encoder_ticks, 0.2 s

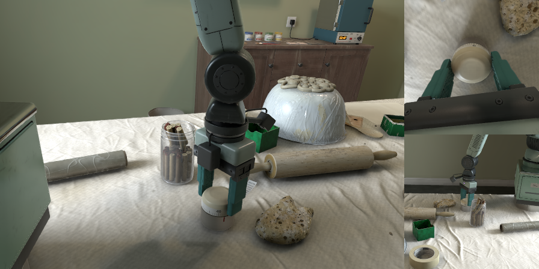R joints -42 52 -16 117 46 17 128, 365 169 54, 1 0 -100, 63 -78 0, 61. Camera 281 -269 384, 9 90 -43, 100 -8 6
1575,2637,1871,3377,2568,2242,3508,61

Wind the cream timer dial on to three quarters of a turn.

1564,2657,1859,3374,2620,2243,3586,51
